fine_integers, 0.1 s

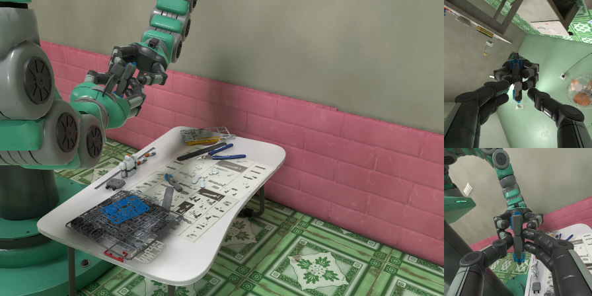R 418 -225 595, -3 100 0, 87 3 -50, 12, tips 0 -15 146, 12 13 147, -12 16 147. L 423 -188 604, 4 -100 0, 91 4 -40, 28, tips 0 23 146, 12 -22 147, -12 -22 147. Camera 705 -923 835, -13 88 -45, 99 15 0
41755,-22526,59524,-13910,-8350,-7895,1206,0,-1453,14593,1152,1342,14656,-1152,1584,14656,42326,-18769,60431,9433,15209,-14769,2823,0,2344,14585,1152,-2184,14700,-1151,-2194,14690

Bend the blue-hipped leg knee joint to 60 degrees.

41761,-22533,59524,-13911,-8351,-7897,0,0,-690,14375,1151,893,14526,-1152,837,14424,41396,-18483,58909,8896,15750,-15361,3468,0,2669,14578,1151,-2483,14697,-1152,-2546,14686
